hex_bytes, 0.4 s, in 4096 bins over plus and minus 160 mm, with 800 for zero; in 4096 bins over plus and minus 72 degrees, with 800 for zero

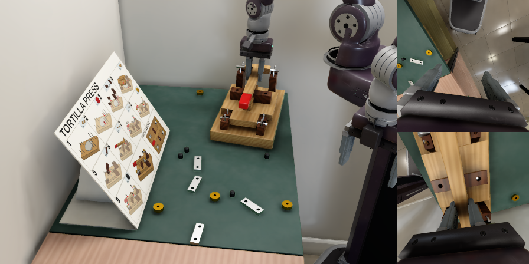R 175 609 1228, 0 100 -2, -96 0 27, 27. L 343 545 676, 0 100 0, 73 0 -68, 94. Base. Camera 1602, 0 56 83, 100 1 0

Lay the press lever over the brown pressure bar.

8037FB876800800800FDF800800800800800800000800800800
